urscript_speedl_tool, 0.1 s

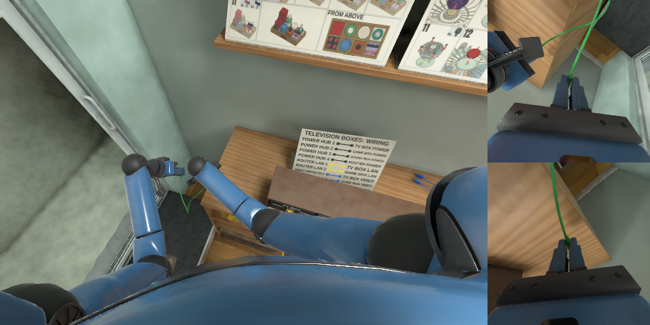R -119 803 438, 19 91 38, -71 -14 69, 10. L -268 726 401, 33 87 37, -94 35 3, 10. Base. Camera 873, 0 85 53, 100 0 0

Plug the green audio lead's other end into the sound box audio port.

speedl(in_tool([-0.089, -0.153, -0.135, -0.18, 0.11, -0.65]), a=5) # right
rq_move(255) # right
speedl(in_tool([0.090, -0.129, -0.057, -0.35, 0.04, -0.01]), a=5) # left
rq_move(255) # left
set_base([0.000, 0.000, 0.00])
